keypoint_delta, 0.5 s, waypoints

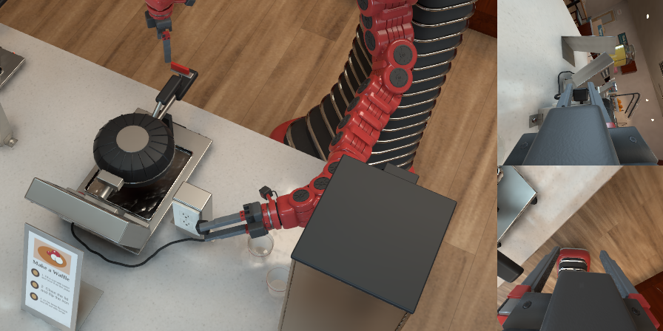R -186 1513 1349, 0 100 0, -29 0 96, 80. L -46 1487 758, -96 24 -16, -26 -95 17, 29. Camera 2493, 3 84 54, 100 -3 0

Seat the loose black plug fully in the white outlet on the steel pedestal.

R500500498501501501499501500 L490554473503521521486467538
